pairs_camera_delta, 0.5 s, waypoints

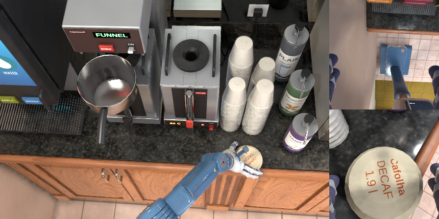R 318 191 1526, 63 4 77, 50 74 -45, 126, tips 0 -75 145, 12 74 147, -12 74 147. L -693 15 1181, 8 41 91, 99 4 -10, 126, tips 0 75 145, 12 -74 147, -12 -74 147. Camera 1513, -8 -41 -91

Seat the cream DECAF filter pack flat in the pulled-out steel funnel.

R: position x=+1 y=+1 z=+3 rotation rx=+0.1 ry=+0.0 rz=+0.0 grip=-2 thumb thumb_x=+0 thumb_y=+6 thumb_z=+0 index index_x=+0 index_y=-6 index_z=+0 middle middle_x=+0 middle_y=-6 middle_z=+0 | L: position x=+0 y=+0 z=+0
